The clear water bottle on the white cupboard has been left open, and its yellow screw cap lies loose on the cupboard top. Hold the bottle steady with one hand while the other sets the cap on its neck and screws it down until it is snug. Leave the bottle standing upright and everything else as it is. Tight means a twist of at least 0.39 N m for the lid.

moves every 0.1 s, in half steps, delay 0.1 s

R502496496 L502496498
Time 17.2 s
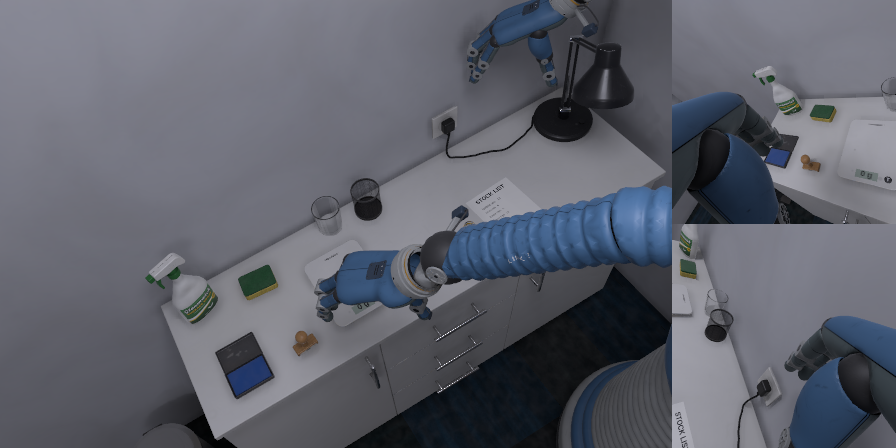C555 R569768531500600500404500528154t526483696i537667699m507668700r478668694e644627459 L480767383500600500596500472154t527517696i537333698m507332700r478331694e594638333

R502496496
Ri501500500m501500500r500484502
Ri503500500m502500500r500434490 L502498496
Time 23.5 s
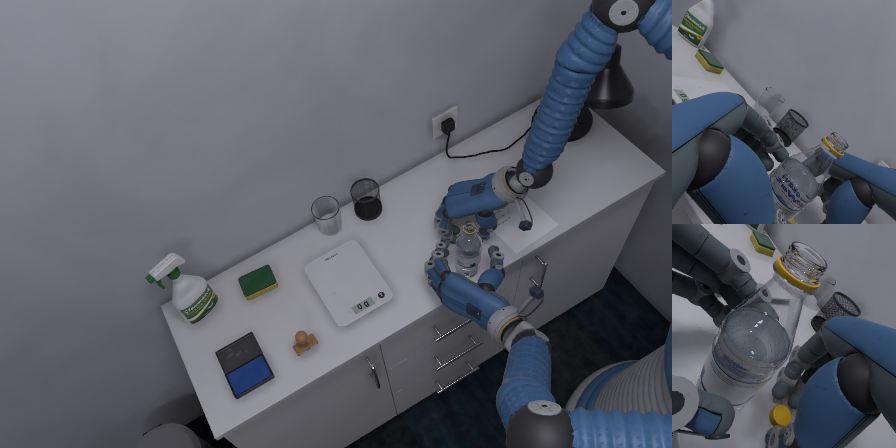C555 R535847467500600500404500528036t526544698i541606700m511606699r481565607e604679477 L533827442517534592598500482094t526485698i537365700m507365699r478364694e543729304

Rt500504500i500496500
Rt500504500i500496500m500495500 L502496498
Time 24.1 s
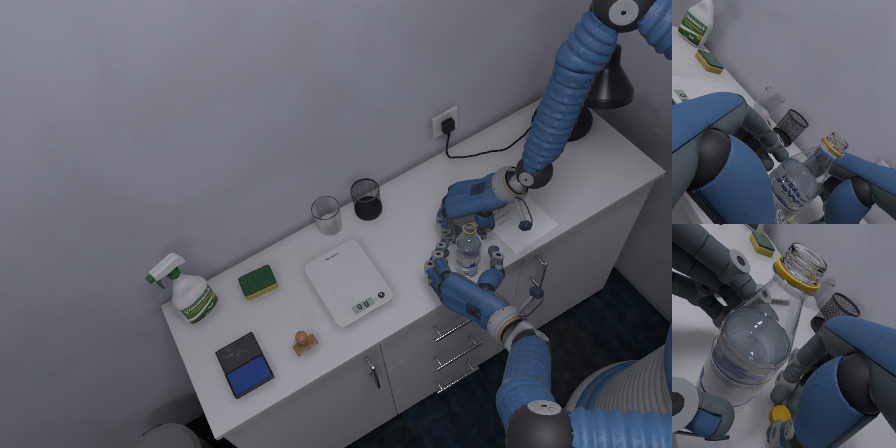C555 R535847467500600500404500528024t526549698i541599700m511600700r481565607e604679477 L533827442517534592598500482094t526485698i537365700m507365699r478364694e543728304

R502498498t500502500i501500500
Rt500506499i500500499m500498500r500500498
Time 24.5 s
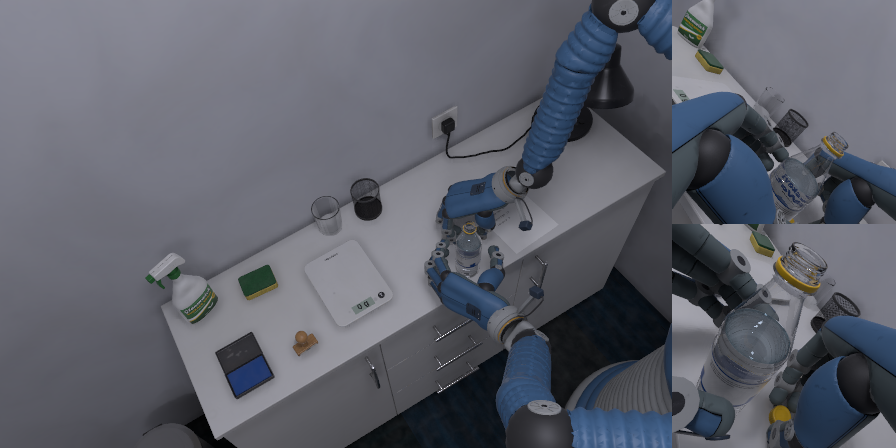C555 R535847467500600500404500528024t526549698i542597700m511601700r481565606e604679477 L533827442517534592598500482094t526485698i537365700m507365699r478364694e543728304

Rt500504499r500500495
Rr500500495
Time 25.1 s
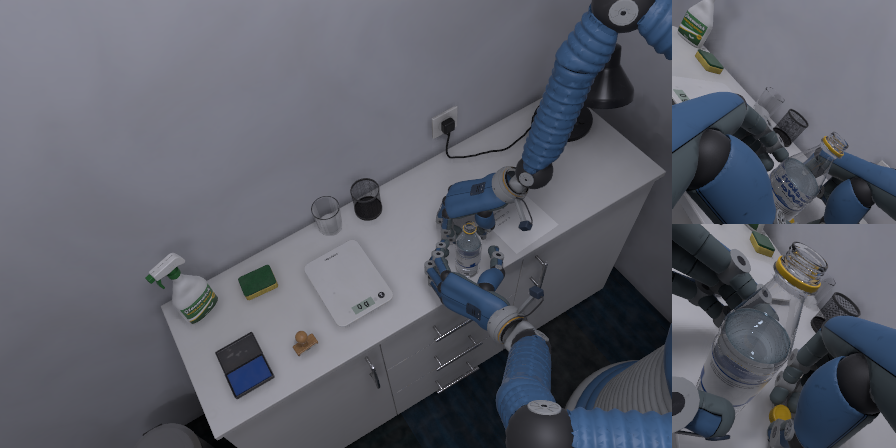C555 R535847467500600500404500528022t526551698i542598699m511600699r482565598e604679477 L533827442517534592598500482094t526485698i537365700m507365699r478364694e543728304

R502438498500498500500 Lm500505500r500505500
R502408498500496500500 Lt500496500i500505500m500505500r500505500
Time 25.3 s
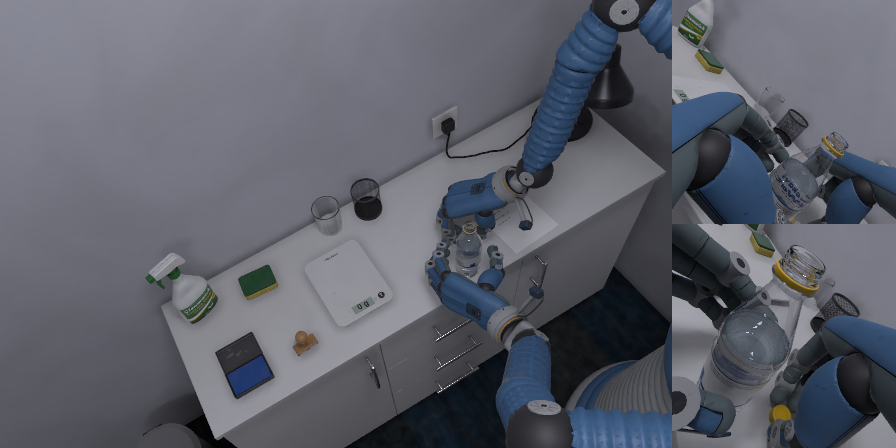C555 R535846467500600500404500528022t526551698i542597699m511600699r481566597e605678477 L533827442517534592598500482087t526482698i537369700m507369699r478368694e543729304

R502390496500480500500 Lt500496500i500505500m500505500r500505500
R501386494500454498500t501504499r500501499 Li500505500m500505500r500505500
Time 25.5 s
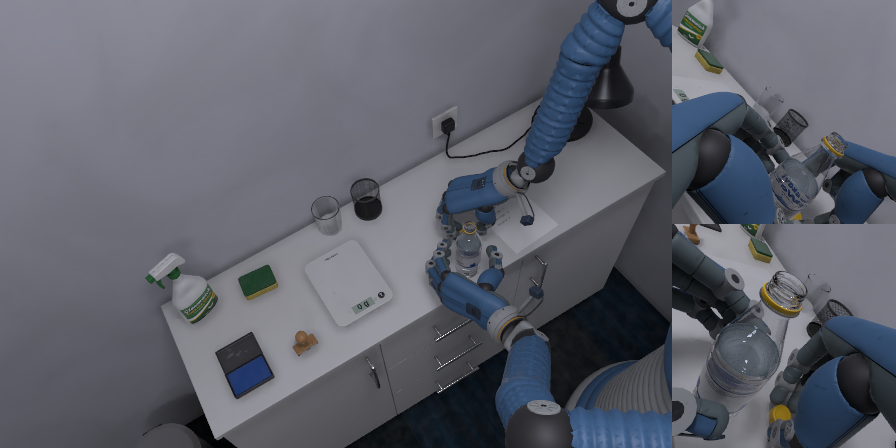C555 R535840467499600500404499527022t526551698i542597699m511600699r481566597e607672476 L533827442517534592598500482083t526480698i537371700m507371699r478370694e543729304

R501386494500430498500t501505499r500501498 Lt500496500i500505500m500505500r500505500
R500384496500418498500i500497500m500497499r500501497 Lt500496500i500505500m500505500r500505500
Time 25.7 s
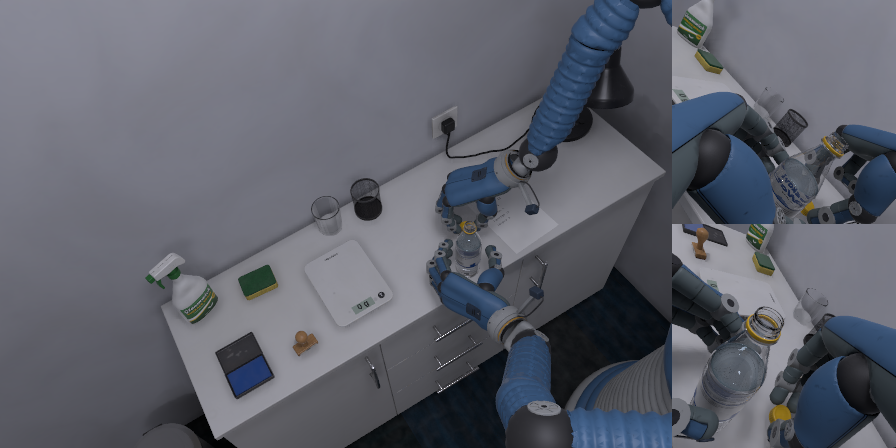C555 R535830466499600500402499519022t526551698i542597699m511600699r481566597e613665478 L533826442517534593598500482077t526477698i537374700m507374700r478373694e543729304

R500378498498414500500 Lt500496500i500505500m500505500r500505500
R502372498498412500500r500501498 Lt500496500i500506500m500505500r500505500
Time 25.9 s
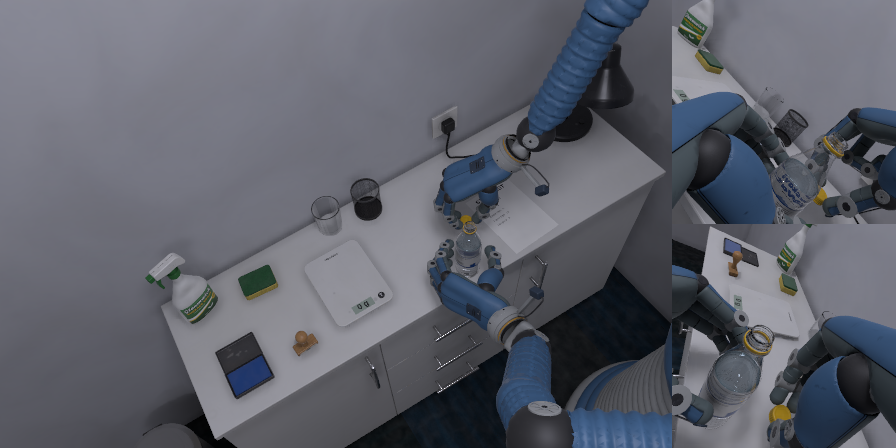C555 R535822466500600501400500496022t527551698i542597699m511600699r481567595e621661486 L533827442517534593598500482072t527475698i537377700m507377699r478376694e543729304

R504374496498412500500 Lt500496500i500506500m500505500r500505500
R501382490498412500500e574554606 Lt500496500i500506500m500505500r500505500
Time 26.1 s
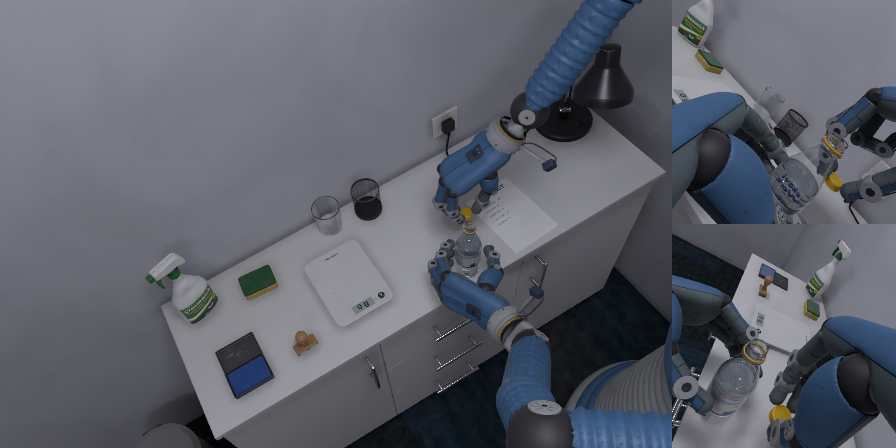C555 R535812465500600501404500471022t527551698i542597700m511600699r481567594e631659495 L533827442517534592598500482067t527473698i537380700m507380699r478379694e543729304

R501400484498414500500e540572587 Lt500496500i500500499m500505500r500505500
R500420478496414500500e506584566 Lt500495500i500498500m500505500r500505500
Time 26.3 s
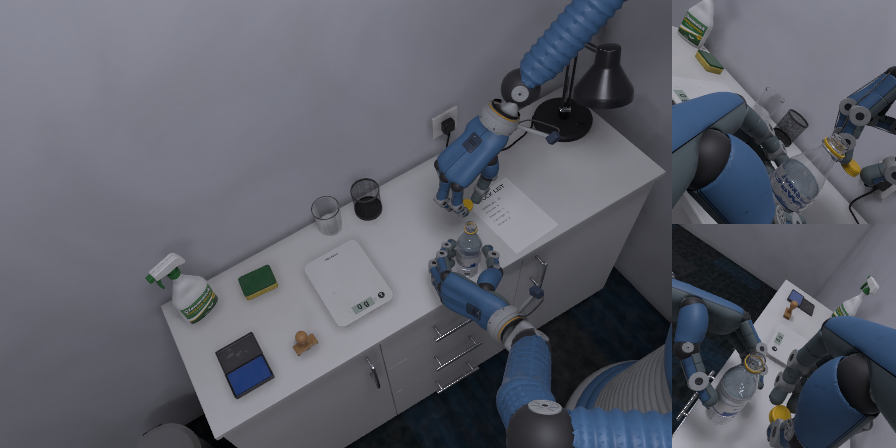C555 R535802465500600501415501448022t527551698i542597700m511600699r481568593e639661504 L533826442516534592598500482061t527471698i537383700m507384699r478382694e543728304

R500444472496414500500 Lt500494499i500505499m500501499r500506500
R499462470496414500500 Lt501481496i500514498m500505498
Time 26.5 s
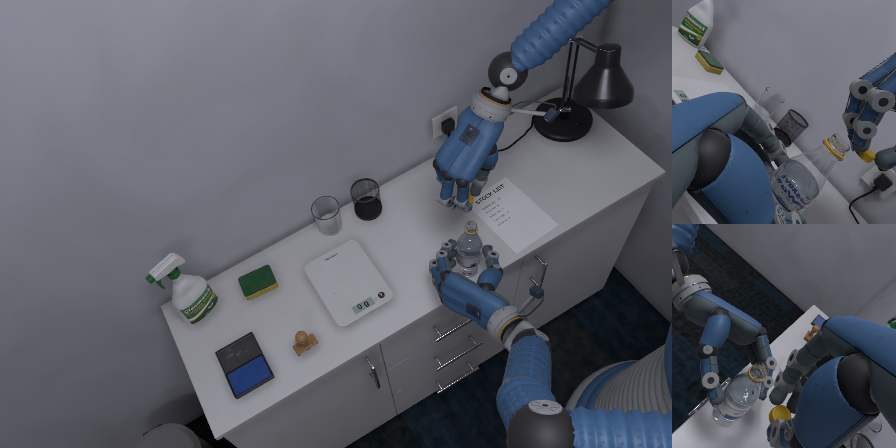C555 R535796464500600502426501433022t527551698i542597700m511600699r481568593e641666510 L533826442516534592598500482060t527470698i537383700m507385700r478385694e543728304

R499476466496414498500 Lt502468493i500521496m500509497
R499484462498414498500 Lt502465492i500522496m500511497
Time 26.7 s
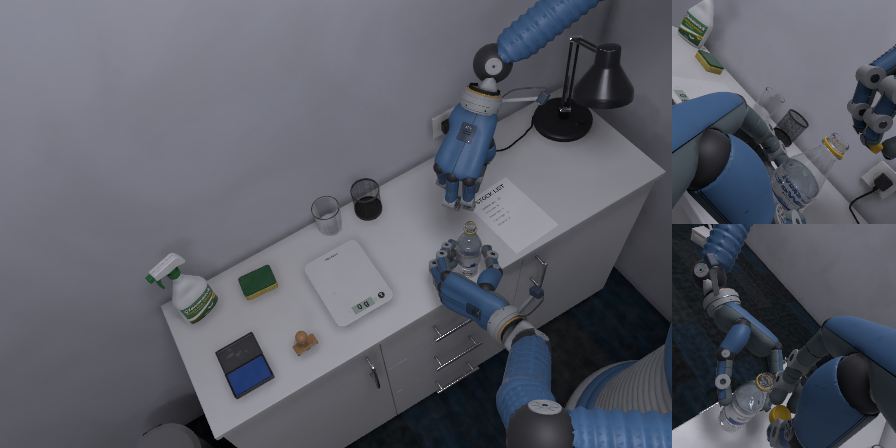C555 R535791461499600501451501413022t527551698i542597700m511600699r481568593e639672512 L533827442516534592598500482058t527468698i537384700m507384699r478389694e543728304

R498492458498414498500 Lt502466492i499523495m500512497r500506499
R498498452498412498500 Li499524495m500513497
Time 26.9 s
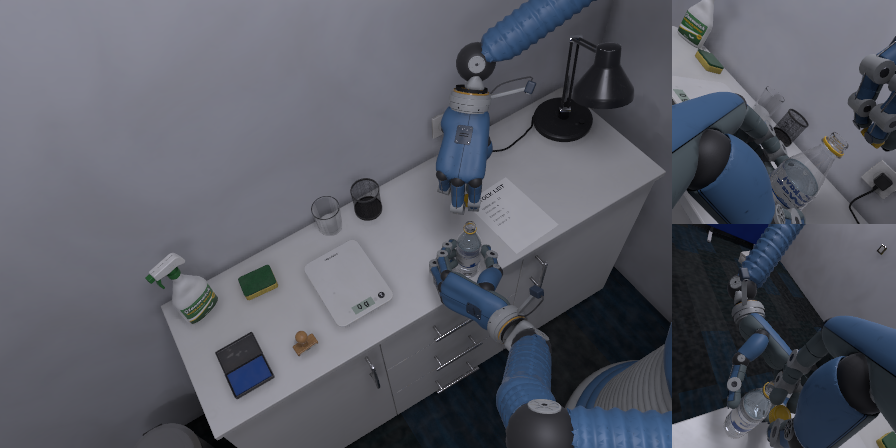C555 R535790459500600501474500404022t527551698i542597700m511600699r481568593e634678512 L533827442516534592598500482054t527465697i537385700m507385699r478389694e543728304

R500502450500414498500
R500504450500416498500 Lt503466492r500505499
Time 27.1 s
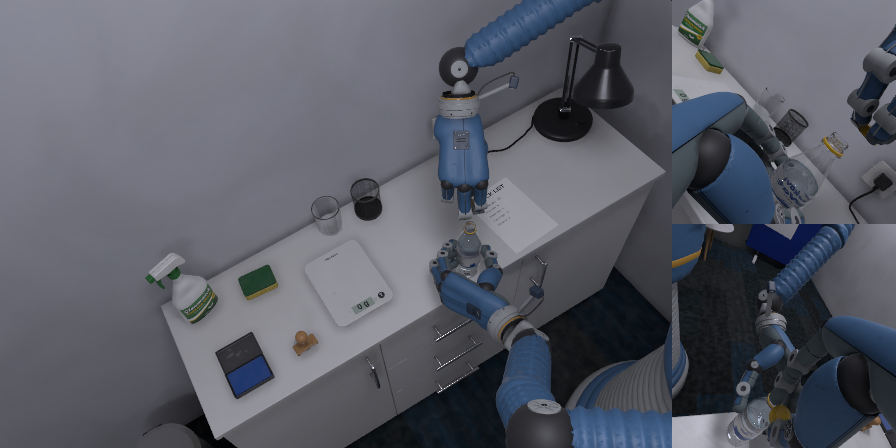C555 R534789456499600500492500400022t527551698i542597700m511600699r481568593e626682508 L533827442516534592598500482053t527465698i537385700m507386699r478391694e543728304

R500504454500422500500
R498502458502430500500
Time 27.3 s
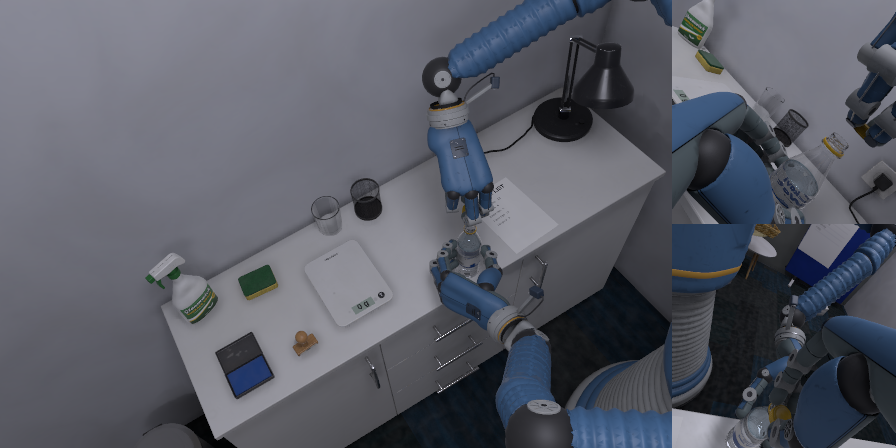C555 R534790451499600499523500403022t527551698i542597700m511600699r481568593e619686503 L533827442516534592598500482053t527465698i536386700m507387700r478392694e543728304

R499502464502442500500
R502500472502454498500
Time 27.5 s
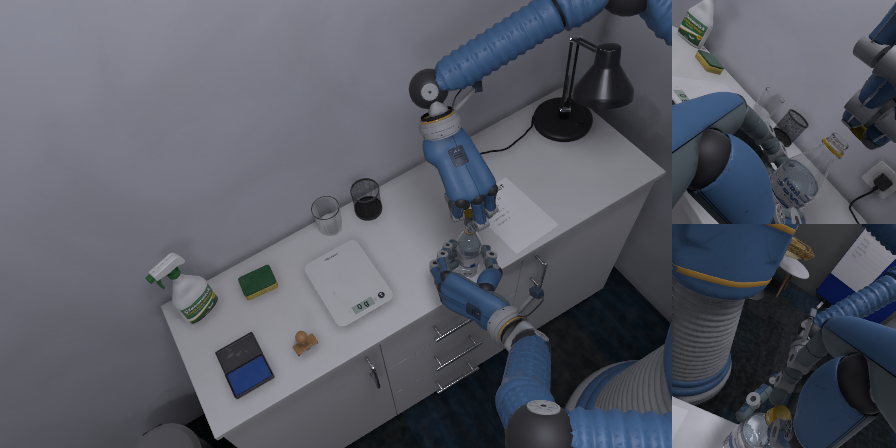C555 R534790449499600499539499408022t527551698i542597700m511600699r481568593e613688497 L533827442516534592598500482053t527466698i536386700m507387700r478392694e543728304

R502500480502468498500
hold
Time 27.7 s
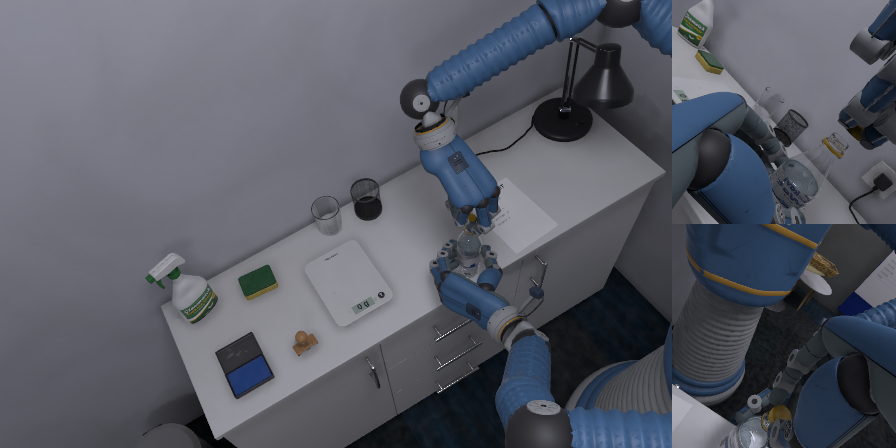C555 R534790446499600499556500417022t527551698i542597700m511600699r481568593e608690492 L533827442516534592598500482053t527466698i536386700m507387700r478392694e543728304

hold
hold
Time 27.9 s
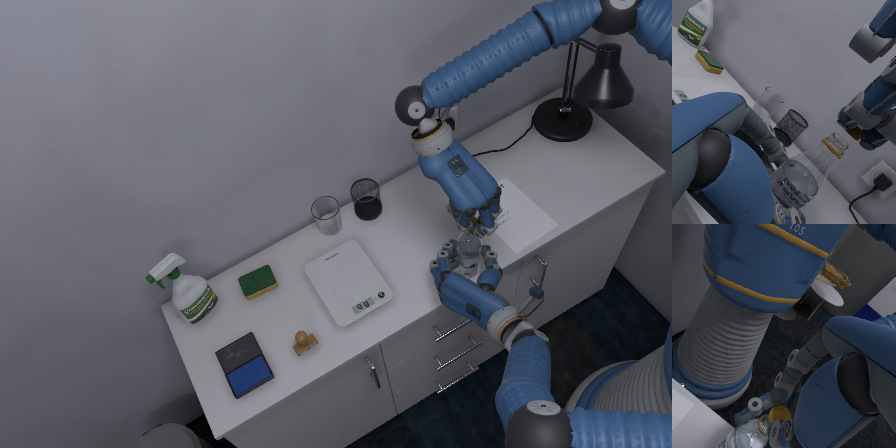C555 R534790444500600499561499421022t527551698i542597700m511600699r481568593e606691489 L533827442516534592598500482053t527466698i536386700m507387700r478392694e543728304

Rm500498499
Rt500504499i499498499m500499500r500500501
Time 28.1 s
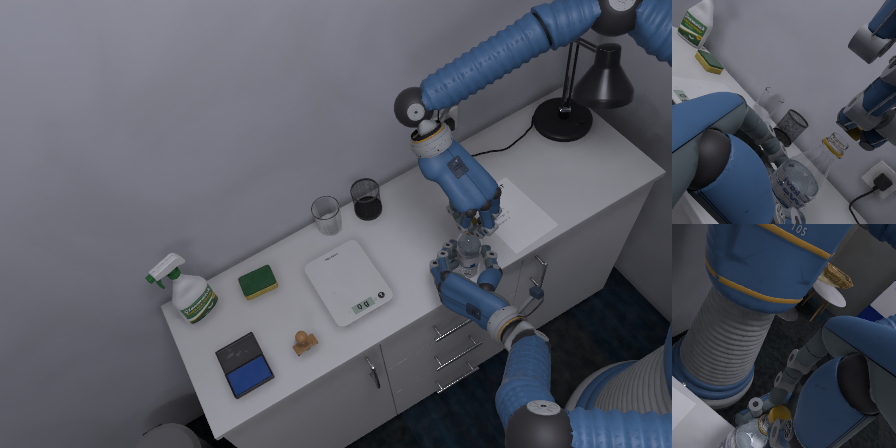C555 R534791444500600500562499422022t527551698i542597700m511600699r481568593e606691489 L533827442516534592598500482053t527466698i536386700m507387700r478392694e543728304

R502496496r500499502
hold
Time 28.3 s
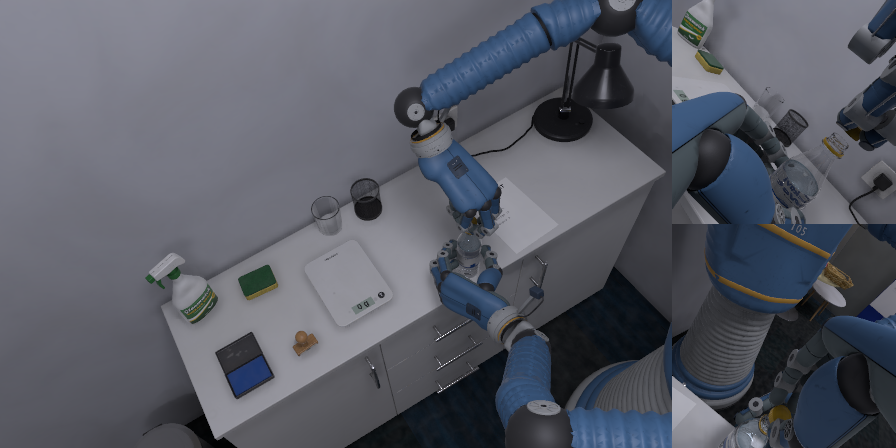C555 R534791444500600500562500422022t527551698i542597700m511600699r481568593e606691489 L533827442516534592598500482053t527466698i536386700m507387700r478392694e543728304

Rr500499502
R502494496
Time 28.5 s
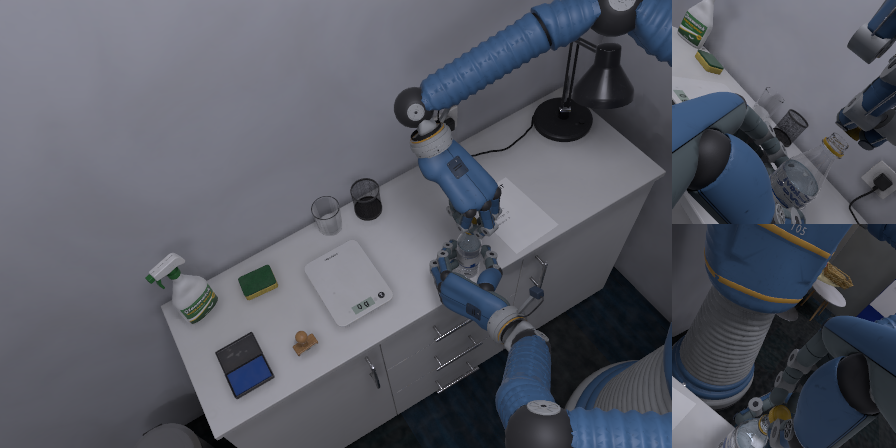C555 R534791444500600500562500422022t526551698i541597700m511600700r481567595e606691489 L533827442516534593598500482053t527466698i536386700m507387700r478392694e543729304

hold
Lt502465491
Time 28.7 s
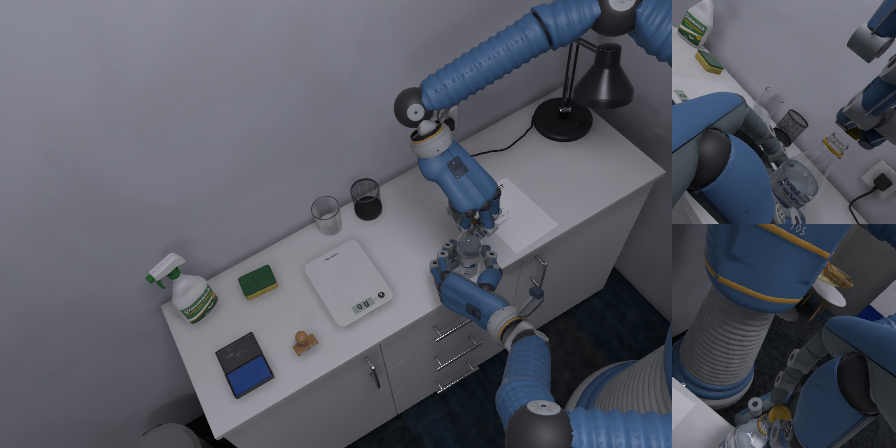C555 R534791444500600500562500422022t526551698i541597700m511600700r481567596e606691489 L533827442516534593598500482053t527466698i536386700m507387700r478392694e543729304

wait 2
R504498502
R505500506
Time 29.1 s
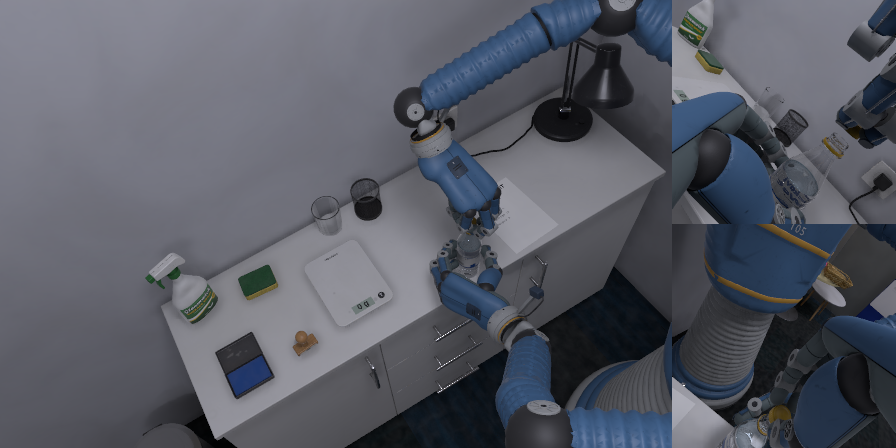C555 R533790444500600500562500422022t526551698i541597700m511600700r481567596e606691489 L533827442516534593598500482053t527466698i536386700m507387700r478392694e543728304

R505504506
R504508504
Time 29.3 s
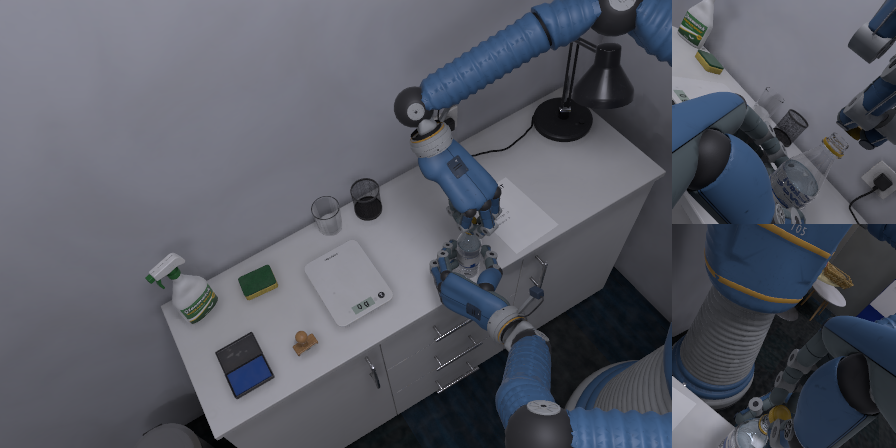C555 R534791445500600500562500422022t526551698i541597700m511600700r481567596e606691489 L533827442516534593598500482053t527466698i536386700m507387700r478392694e543728304

R502510500
R502512498
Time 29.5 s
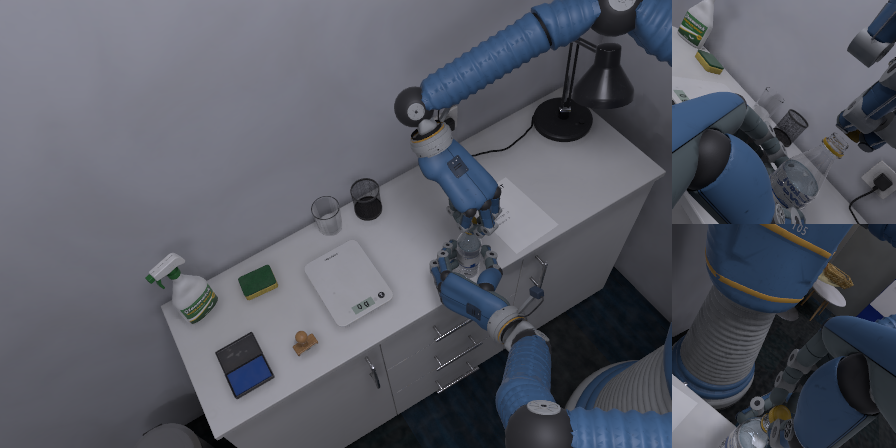C555 R534792445500600500562500422022t526551698i541597700m511600700r481567596e606691489 L533827442516534592598500482053t527466698i536386700m507387700r478392694e543728304

R502510498
R504510496
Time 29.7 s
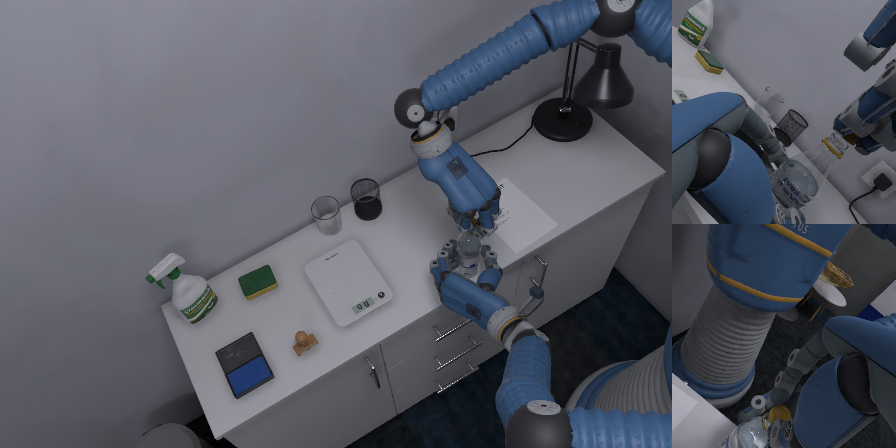C555 R534793445500600500562499422022t526551698i541597700m511600700r481567596e606692489 L533827442516534592598500482053t527466698i536386700m507387700r478392694e543728304

R504510498
R504510498
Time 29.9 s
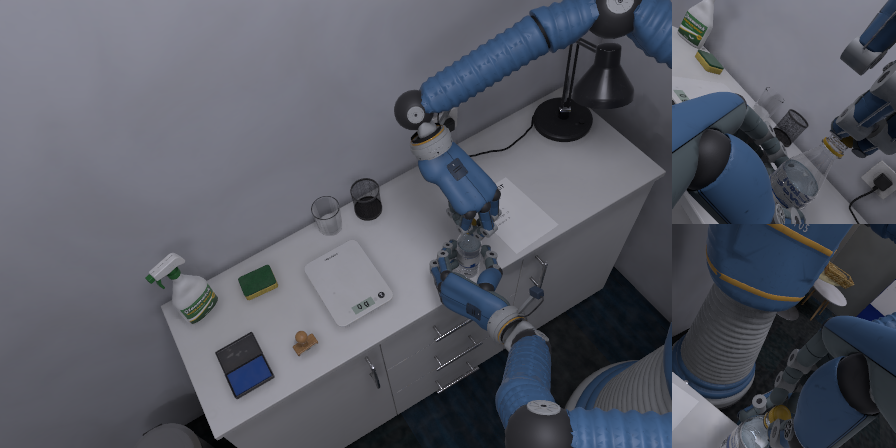C555 R534794445500600500562500422022t526551698i541597700m511600700r481567596e606692489 L533827442516534592598500482053t527466698i536386700m507387700r478392694e543728304

R502508498
R502508498
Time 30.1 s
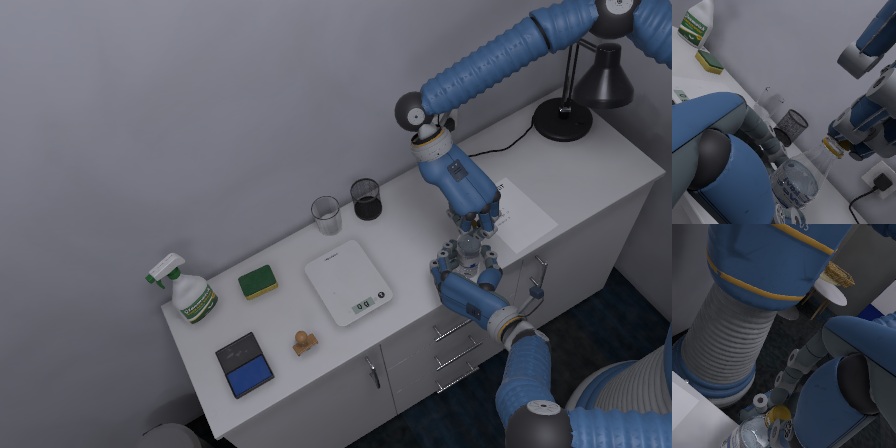C555 R534795445500600500562500422022t526551698i541597700m511600700r481567596e605693489 L533827442516534592598500482053t527466698i536386700m507387700r478392694e543728304

R502506498
R502508498 Lt501466491m501511496
